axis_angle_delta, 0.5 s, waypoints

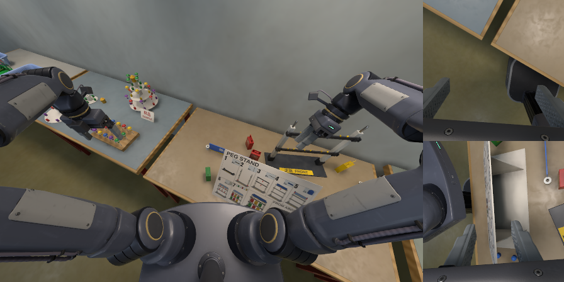R 345 -327 401, -21 43 -88, 85 -37 -38, 44. L 371 411 401, 0 0 -100, 0 -100 0, 110. Base. Head 0 54. Camera 45 0 830, 58 0 -81, 0 -100 0

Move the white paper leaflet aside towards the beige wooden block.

right position: -2.5 4.7 -10.3; rotation: 0.72 0.62 -0.30 8.3
left position: 0.0 0.0 0.0; rotation: 0.78 -0.63 -0.01 0.1
base: 0.0 0.0 0.0
head: 0.1 0.0
